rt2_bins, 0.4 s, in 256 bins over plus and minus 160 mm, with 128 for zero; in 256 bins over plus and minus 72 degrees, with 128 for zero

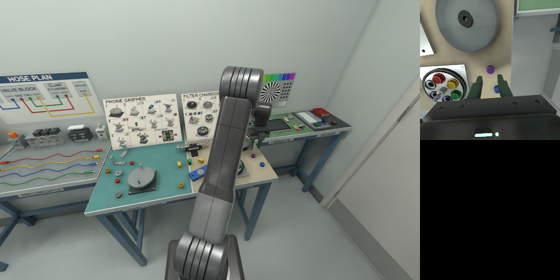R 566 -310 76, -1 0 -100, 15 -99 0, 33. Base. Camera -81 -9 648, 79 -6 -62, -8 -100 0

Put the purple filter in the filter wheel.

0 128 127 125 128 128 126 178 128 128 128
